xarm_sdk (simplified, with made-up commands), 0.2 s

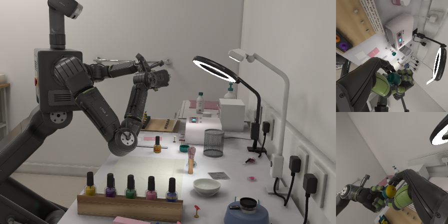R 469 -15 274, 20 94 -27, 96 -14 24, 39, tips 15 18 124, 24 72 126, 6 72 126, -10 43 56, -22 41 51. L 471 4 268, -20 -95 25, -21 29 94, 34, tips 15 -22 124, 24 -71 125, 6 -71 125, -10 -41 57, -21 -41 52. Base. Camera -149 -1512 455, 40 89 -21, 91 -41 3
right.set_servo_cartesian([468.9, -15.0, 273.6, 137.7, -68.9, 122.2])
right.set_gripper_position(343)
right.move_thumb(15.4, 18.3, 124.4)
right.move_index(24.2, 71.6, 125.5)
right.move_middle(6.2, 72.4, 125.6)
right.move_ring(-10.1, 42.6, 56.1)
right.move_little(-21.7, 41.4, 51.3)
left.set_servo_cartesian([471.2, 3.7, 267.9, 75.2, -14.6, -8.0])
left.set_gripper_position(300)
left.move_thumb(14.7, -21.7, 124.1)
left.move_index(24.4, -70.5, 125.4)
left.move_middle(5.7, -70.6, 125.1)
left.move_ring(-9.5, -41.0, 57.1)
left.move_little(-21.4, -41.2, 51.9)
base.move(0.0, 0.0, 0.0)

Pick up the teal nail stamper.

right.set_servo_cartesian([469.0, -15.0, 273.5, 137.7, -68.9, 122.2])
right.set_gripper_position(527)
right.move_thumb(15.4, 8.7, 124.4)
right.move_index(24.2, 84.2, 125.5)
right.move_middle(6.2, 83.6, 125.6)
right.move_ring(-10.1, 42.1, 59.6)
right.move_little(-21.7, 39.9, 54.8)
left.set_servo_cartesian([471.2, 3.6, 268.1, 75.2, -14.6, -8.0])
left.set_gripper_position(168)
left.move_thumb(17.7, -49.2, 116.1)
left.move_index(21.6, -55.8, 121.6)
left.move_middle(5.4, -56.9, 120.3)
left.move_ring(-10.0, -41.6, 56.5)
left.move_little(-21.2, -41.5, 51.4)
base.move(0.1, 0.1, 0.0)
